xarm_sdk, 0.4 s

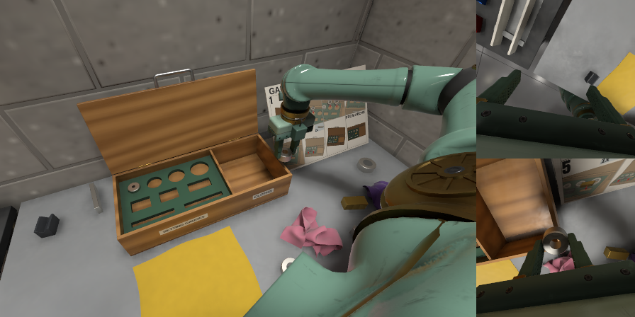R 373 -478 159, 1 0 -100, -33 -94 -1, 40. L 377 300 280, -1 0 -100, 0 -100 0, 110. Base. Head -42 45. Camera 109 -55 608, 53 -47 -71, -67 -74 0
right.set_servo_cartesian([373.2, -477.7, 158.9, -179.6, -0.4, -19.1])
right.set_gripper_position(311)
left.set_servo_cartesian([377.5, 299.9, 280.1, 180.0, 0.4, 0.3])
left.set_gripper_position(850)
base.move(0.0, 0.0, 0.0)
head.move(-42.1, 44.9)

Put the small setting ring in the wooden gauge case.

right.set_servo_cartesian([425.8, -404.2, 157.1, -179.6, -0.4, -19.1])
right.set_gripper_position(2)
left.set_servo_cartesian([377.5, 300.1, 280.0, 179.9, 0.4, 0.3])
base.move(0.1, 0.1, 0.0)
